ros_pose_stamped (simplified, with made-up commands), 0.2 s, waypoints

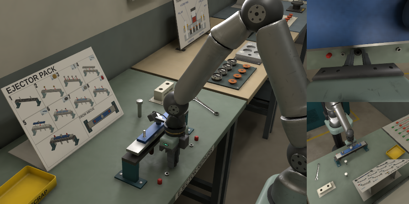R 434 -5 18, 0 0 -100, 0 -100 0, 23. Camera 11 841 795, 44 -74 -50, -86 -52 1
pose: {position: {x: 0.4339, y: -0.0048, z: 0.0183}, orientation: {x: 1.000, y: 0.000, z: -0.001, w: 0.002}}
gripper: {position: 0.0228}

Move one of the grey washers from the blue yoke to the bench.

pose: {position: {x: 0.4339, y: -0.0048, z: 0.0133}, orientation: {x: 1.000, y: -0.001, z: 0.000, w: 0.002}}
gripper: {position: 0.0003}
